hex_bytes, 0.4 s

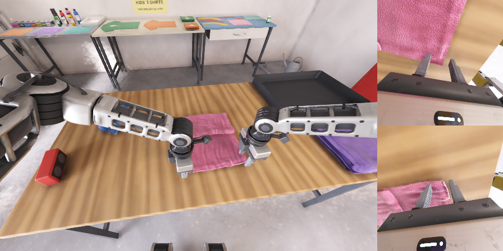R 219 490 273, 0 100 0, 17 0 -99, 43. L -19 491 229, 0 100 0, 18 0 -98, 46. Base. Head 0 48. Camera 518, 0 74 67, 100 0 0

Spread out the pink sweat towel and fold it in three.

8008018648008008009BD8017FF863800800800960800800800800800
